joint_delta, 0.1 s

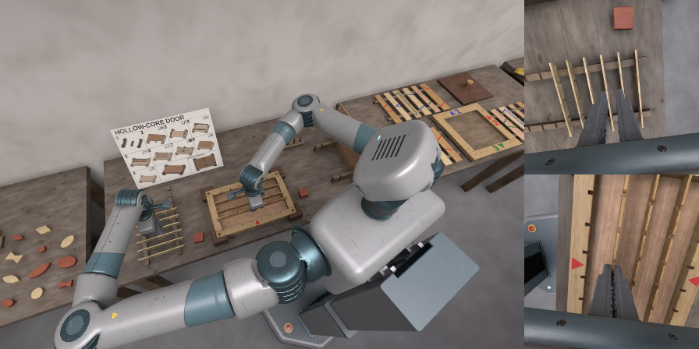R joints 80 -1 -104 110 75 -81 38, 394 115 897, 0 0 -100, 97 -26 0, 3. L joints 71 74 -83 110 81 -82 -69, 505 477 943, 0 0 -100, -97 26 0, 14. Torso joints 787. Base. Camera 15 349 1904, 42 -31 -85, -57 -82 2

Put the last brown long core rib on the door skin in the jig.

R499501498502495503501497 L500500500499500501499500 B500500500
